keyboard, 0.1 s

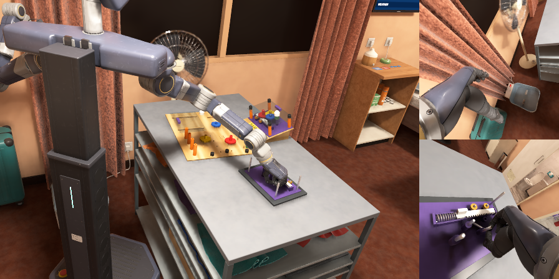R 361 899 1163, 0 100 0, 97 0 -25, 0, tips 18 37 106, 19 53 108, 6 44 65, -9 41 59, -21 41 53. L -733 599 1650, 0 100 0, -28 0 -96, 96, tips 15 12 123, 21 -106 124, 4 -106 125, -13 -107 122, -28 -104 102. Base. Camera 924, 5 52 86, 99 -10 0

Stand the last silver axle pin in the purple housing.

R> r3 w1
